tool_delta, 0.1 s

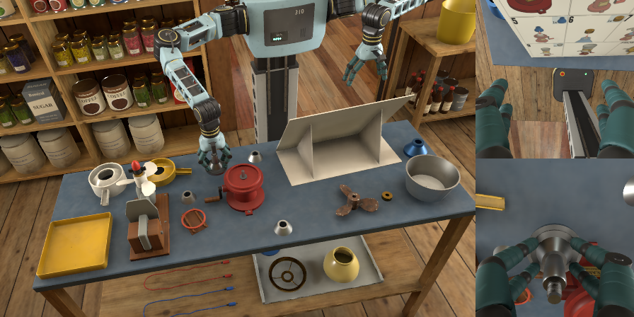R -144 870 909, 0 100 0, 98 0 19, 39, tips 19 -28 131, 19 27 131, -19 27 131, -19 -28 130. L 399 712 1141, 0 100 0, -98 0 -19, 112, tips 19 66 131, 19 -66 131, -19 -66 131, -19 66 131. Base. Camera 1783, -5 68 73, 100 8 0

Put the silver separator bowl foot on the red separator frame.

R465529438500500500485t500532486i500456476m500459479r500541480 L500500500500500500500 B500500500
